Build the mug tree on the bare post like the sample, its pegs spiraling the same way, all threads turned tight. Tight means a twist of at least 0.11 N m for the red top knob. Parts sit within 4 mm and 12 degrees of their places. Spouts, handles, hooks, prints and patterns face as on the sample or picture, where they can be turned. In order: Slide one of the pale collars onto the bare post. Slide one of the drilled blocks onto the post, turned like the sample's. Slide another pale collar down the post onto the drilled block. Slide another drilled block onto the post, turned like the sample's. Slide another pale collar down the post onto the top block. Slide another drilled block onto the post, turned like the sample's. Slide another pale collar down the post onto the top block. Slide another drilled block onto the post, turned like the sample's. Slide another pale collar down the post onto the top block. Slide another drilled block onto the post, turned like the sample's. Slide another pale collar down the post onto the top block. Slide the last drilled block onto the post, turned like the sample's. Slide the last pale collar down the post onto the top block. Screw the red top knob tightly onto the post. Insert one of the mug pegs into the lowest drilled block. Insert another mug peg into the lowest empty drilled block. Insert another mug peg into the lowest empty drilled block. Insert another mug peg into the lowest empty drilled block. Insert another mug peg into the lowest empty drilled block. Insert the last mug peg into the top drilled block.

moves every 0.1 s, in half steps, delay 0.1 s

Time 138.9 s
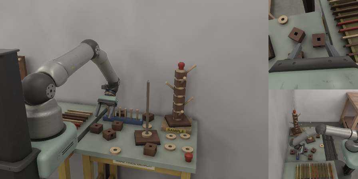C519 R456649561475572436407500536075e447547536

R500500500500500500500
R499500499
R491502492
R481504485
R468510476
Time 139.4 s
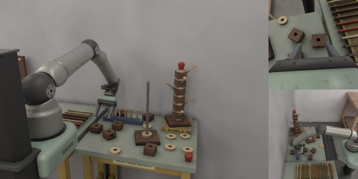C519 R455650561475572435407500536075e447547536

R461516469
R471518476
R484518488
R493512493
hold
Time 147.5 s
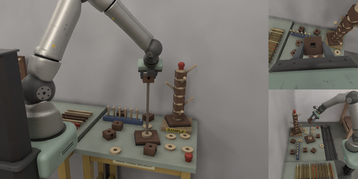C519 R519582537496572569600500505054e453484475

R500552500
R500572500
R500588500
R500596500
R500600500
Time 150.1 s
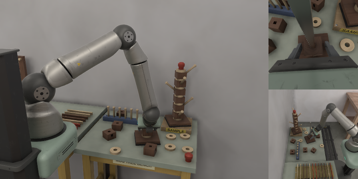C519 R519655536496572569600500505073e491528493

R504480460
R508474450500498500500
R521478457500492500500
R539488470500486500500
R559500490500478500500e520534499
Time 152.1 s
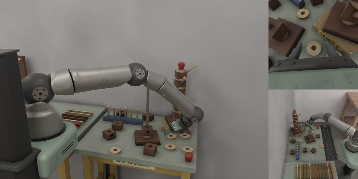C519 R552661540462572558583500555073e503565490

R499522499
R500520500
R501516501
R500512500500502500460
R500506500500502500460
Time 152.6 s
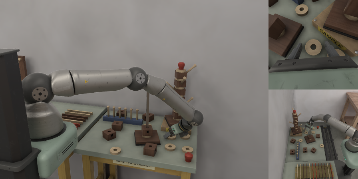C519 R552666540462572558584500555073e503570489

R500502500500500500460
R500500500500500500490
R500500500500500500490
R500500500500500500490
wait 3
R500488500
R500470500500498500500
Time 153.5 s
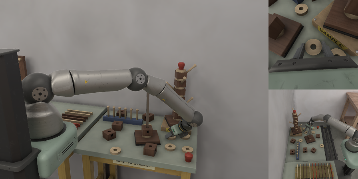C519 R552666540462572558584500554052e503570489

R496444499500496500500
R491422497500494500500
R483406498500490500500
R476400497499486501500e478418515
R472396495499484501500e475420515
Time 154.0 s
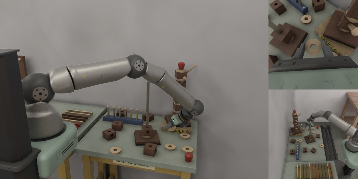C519 R550649540460572557581499558052e501555491

R472396495500482500500e473422508
R472398495500480500500e475432504
R470398494500480503500
R470396494500482503500
R472396495500482500500
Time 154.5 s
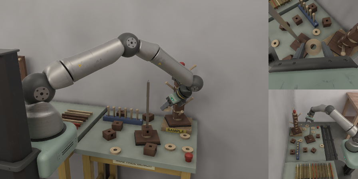C519 R542620539451572549570500571052e494534493

R470398497500482500500
R469398495500482500500
R466400493500482500500
R462404494499482501500
R455416496499482501500
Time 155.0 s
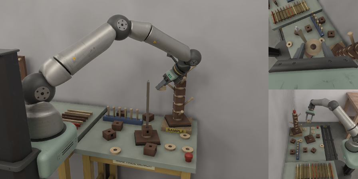C519 R533592537444572540557499582052e485517491

R447434495500484500500
R445462495501488501500
R450488497501490501500e466470507
R469510498499494501500e480488509
R487520499
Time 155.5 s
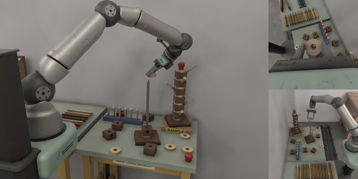C519 R520577536439572532546499589052e475505491

R499516499
R500506500
hold
hold
R500510500
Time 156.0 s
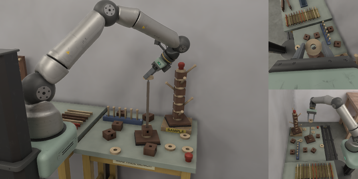C519 R518580535438572531545500589052e474505491

R500520503
R500524503
R500524500
R501526499
R500534500
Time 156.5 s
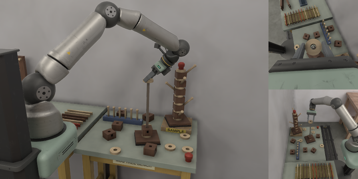C519 R518585536438572531545500589052e475506492

R500554500
R500576500
R500592500
R500600500501500499500
R500602500
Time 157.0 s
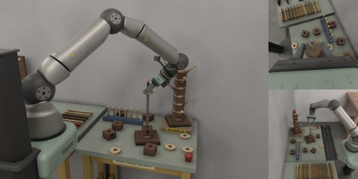C519 R518602536438572531545500589052e480514495

R500602500
R500600500
R501600501e525566520
R501596501
R500590500
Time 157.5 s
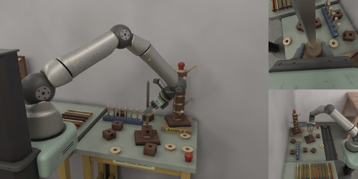C519 R518631536438572532545500589052e488530500

R500568500
R500546500
R500526500
R500514500500500500520
R500506500
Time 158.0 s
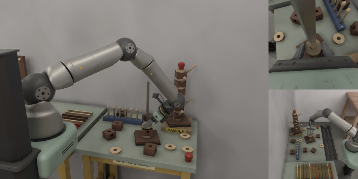C519 R518648536438572532545499589052e492542501

hold
hold
R500500500
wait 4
R510496495
R521490489
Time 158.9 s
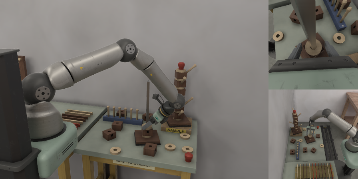C519 R518648536438572532545499589072e492542501

R536480482
R551476474500498500500
R571488468500494500500
R581506466499490501503
R574520471500488500500
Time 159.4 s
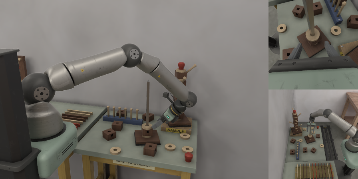C519 R533644529437572529542500591072e497547496

R561526475500486500500
R543520483500490500500
R527514492500494500500
R511504497
hold
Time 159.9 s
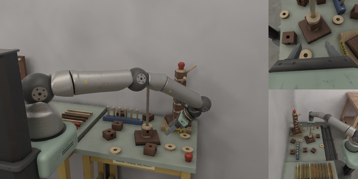C519 R545649524434572523533500594075e504570487

hold
hold
R497500500500504500500
R494500497500510500500
R491500495501518499500
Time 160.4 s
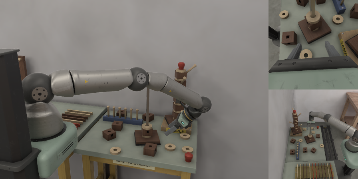C519 R545649524435572524536500593075e504570487

R486502492501526499500
R481500488500532500500
R480500487499536501500e492436500
R481500485500538500500e489438500
R481500485500536500500
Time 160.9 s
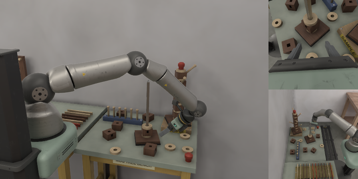C519 R540650521445572542561500579075e503553487

R481500485500536500500
R483502486500536500500
R481502485500536500500
R481502485500536500500
R482500484500536500500
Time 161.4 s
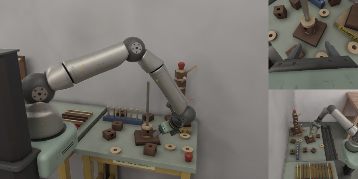C519 R535650517463572559585500553075e500539485

R482500484500536500500
R482500484500536500500
R484500485500534500500
R482502484500534500500
R484502482500536500500
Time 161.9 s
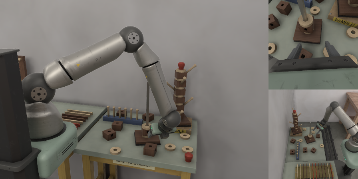C519 R530650512485572568598499521075e498528480

R484500482500536500500
R484502482500536500500
R484504479500536500500e493484496
R482506481500536500500
R484508485500532500500
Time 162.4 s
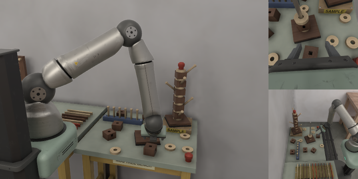C519 R525651507510572569599500486075e496522476

R487510485501528501500
R491512489500520500500
R496514493500512500500
R498508496500506500500
hold
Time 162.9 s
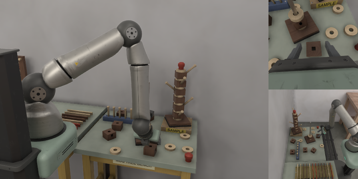C519 R523654504523572566594500466075e496523477

hold
hold
R499514501
R499528501
R500536503
R500536500
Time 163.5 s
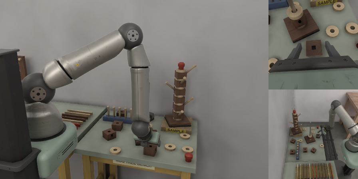C519 R523657504524572566594500466075e498526477

R500528500
R500516500
R500506500
R500502500
hold
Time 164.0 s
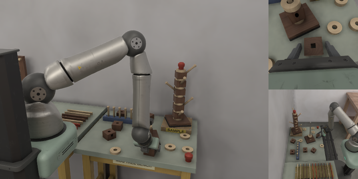C519 R523663504524572566594500466075e500532478

R500500500500500500460
R500502500500500500460
R500502500500500500460
R500502500500500500490
R500502500500500500490
R500502500500500500490
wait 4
R500490500
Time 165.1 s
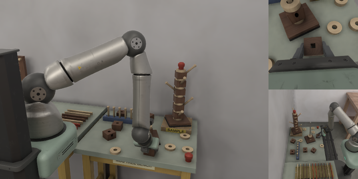C519 R523663504524572566594500466053e500532478

R500472500
R497444503500498500500
R496420507500496500500
R495404511500492500500
R493398516500488500500
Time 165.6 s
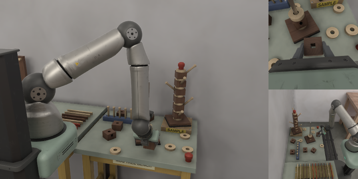C519 R522652505523572566595500467053e495521477

R491396519500488500500
R489396520500486500500
R489396523501486501500
R491396522501486501500
R491396522500486500500
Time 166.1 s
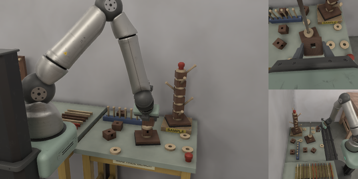C519 R520623510515572568598500479053e477497472

R491396522500488500500
R491396524500488500500
R492396529500486500500
R496400537501486501500
R499406545501486501500
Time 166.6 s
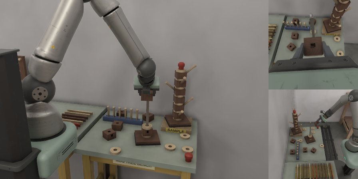C519 R517594517506572569600499491053e456482466

R503422558500486500500
R507440569500486500500
R509466566501490501500
R510488553501494501500
R507506531501496499500
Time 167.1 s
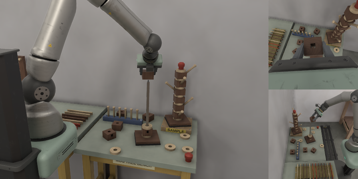C519 R518575532497572569600500504053e450481467

R503518514
R500514503
hold
hold
R500500500
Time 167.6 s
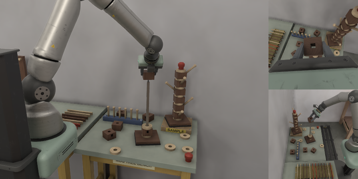C519 R519577537496572570600500506053e453482470

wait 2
R500510500
R500520500
R500524500
R500522500
R500524500
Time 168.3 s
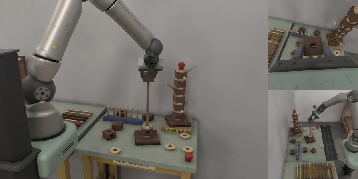C519 R519581537496572570600500506053e455483471

R501530499
R500552500
R500570500
R500586500
R500594500
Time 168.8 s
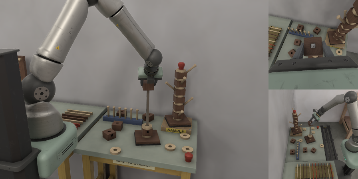C519 R519593537496572570600500506053e461487474

R500600500
R500600500
R500598500
R500596500
R499592499
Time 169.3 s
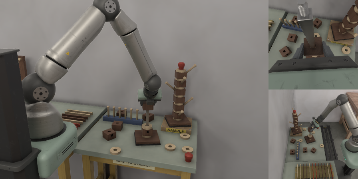C519 R519621537496572570600500506053e477501481

R500586500
R500564500
R500542500
R500524500
R500514500500500500519
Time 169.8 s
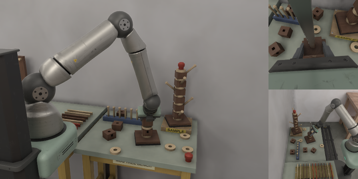C519 R519641537496572570600500506053e488516485

hold
R500502500
hold
hold
hold
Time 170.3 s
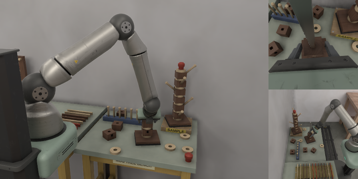C519 R519643537496572570600500506072e489517485

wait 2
R500494489
R501488476
R504480457
R512476446
R529484451
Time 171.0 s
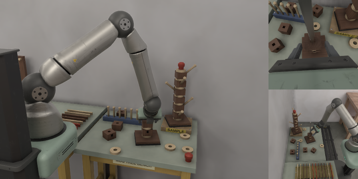C519 R520640530496572570600500506072e489515482

R550498464
R573514483
R589524498
R594530514
R591530525
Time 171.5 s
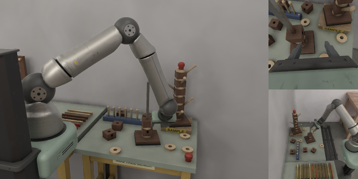C519 R538642524496572570600500506072e494520478

R589530537500500500500
R586532545
R584532551
R580532553
R568540547
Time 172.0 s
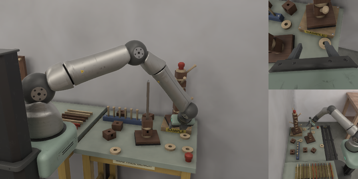C519 R562651535495572569600501507072e502542483

R554546536
R530540523
R512530511
R503514503
R501504501
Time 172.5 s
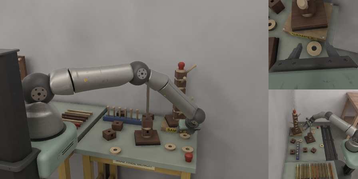C519 R572661542495572569600501506072e505563485

R500500500
hold
R500502500
R500508500
R500516500
R500520500
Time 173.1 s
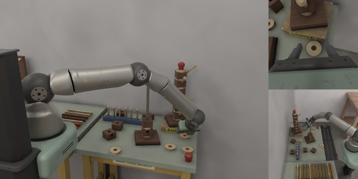C519 R572662542496572570600500506072e505564485

R500520500
R500516500
R500512500500500500460
R501506499499500499460
R501502499499500499460
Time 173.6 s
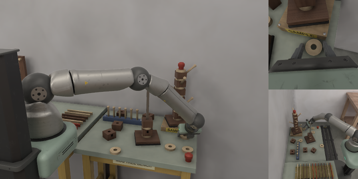C519 R572666542496572570600500506052e505568484

R500502500500500500490
R500502500500500500490
R500502500500500500490
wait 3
R500490500
R500474500
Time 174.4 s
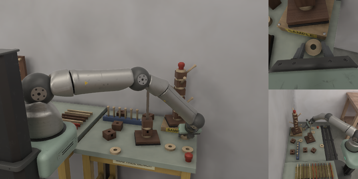C519 R572666542496572569600500506051e505569484

R494446500
R487426499
R476410499
R466408498e472396512
R459406497
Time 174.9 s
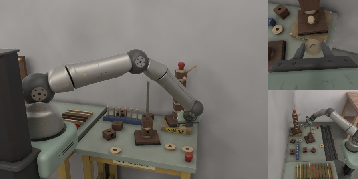C519 R568648541496572570600500506051e503551485

R456406497
R456406497
R456406497
R457406496
R457406496
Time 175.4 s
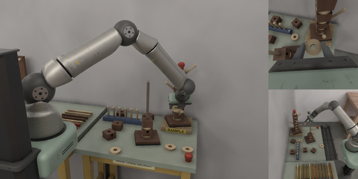C519 R556621540496572570600500506051e493523485

R456408497
R456408497
R453408497
R452410496
R445414495
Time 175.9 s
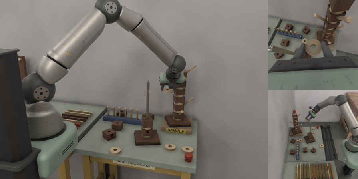C519 R544596540496572569600500506051e477501482

R439420495
R429434494
R425452493
R433474492
R449494493
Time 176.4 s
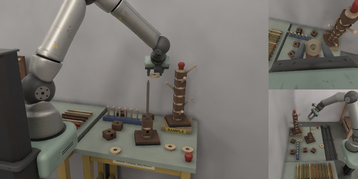C519 R525578538496572570600499506051e458485474

R469510498
R487520499
R497514500
hold
hold
